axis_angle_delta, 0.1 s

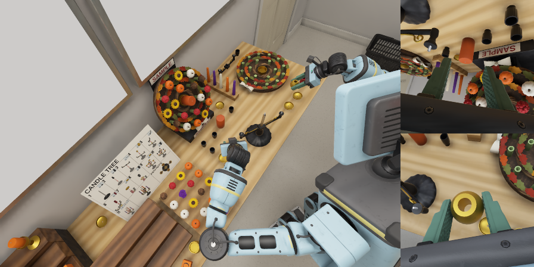R 609 -205 232, 46 48 -75, 71 -70 -1, 41. L 532 252 204, 58 -27 -77, 42 91 0, 45. Base. Camera 204 515 1113, 44 -16 -88, -52 -84 -11

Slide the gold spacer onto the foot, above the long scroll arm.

right position: -1.3 5.6 1.8; rotation: 0.00 0.00 1.00 6.2; gripper: 3.1
left position: 0.0 0.0 0.0
